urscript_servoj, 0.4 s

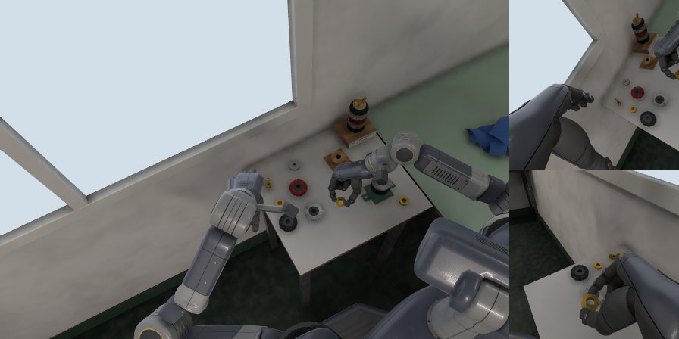R joints 59 52 -81 104 81 -67 7, 428 -80 149, -30 39 -87, 79 61 0, 13, tips 16 24 124, 16 61 125, 7 44 64, -10 41 57, -22 41 52. L joints 48 82 -51 113 78 -96 27, 442 148 339, 0 0 -100, -87 50 0, 96, tips 15 12 123, 21 -106 124, 4 -106 125, -13 -107 122, -28 -104 102. Torso joints 535. Base. Camera 36 242 1247, 47 -12 -87, -44 -89 -11
servoj([1.0346, 0.9133, -1.4057, 1.8076, 1.4093, -1.1746, 0.1138]) # right
rq_move(220) # right
set_thumb([0.016, 0.024, 0.124]) # right
set_index([0.016, 0.061, 0.125]) # right
set_middle([0.007, 0.044, 0.064]) # right
set_ring([-0.010, 0.041, 0.057]) # right
set_little([-0.022, 0.041, 0.052]) # right
servoj([0.8363, 1.4321, -0.8951, 1.9712, 1.3546, -1.6830, 0.4685]) # left
rq_move(0) # left
set_thumb([0.015, 0.012, 0.123]) # left
set_index([0.021, -0.106, 0.124]) # left
set_middle([0.004, -0.106, 0.125]) # left
set_ring([-0.013, -0.107, 0.122]) # left
set_little([-0.028, -0.104, 0.102]) # left
set_torso([0.535])
set_base([0.000, 0.000, 0.0000])

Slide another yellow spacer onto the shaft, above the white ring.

servoj([1.1668, 1.0091, -1.2815, 1.7080, 1.6179, -1.3376, -0.0658]) # right
rq_move(254) # right
set_thumb([0.017, 0.036, 0.121]) # right
set_index([0.018, 0.049, 0.121]) # right
set_middle([0.007, 0.045, 0.063]) # right
set_ring([-0.010, 0.043, 0.056]) # right
set_little([-0.022, 0.042, 0.051]) # right
servoj([0.8363, 1.4314, -0.8960, 1.9714, 1.3539, -1.6825, 0.4684]) # left
set_base([0.000, 0.000, -0.0002])
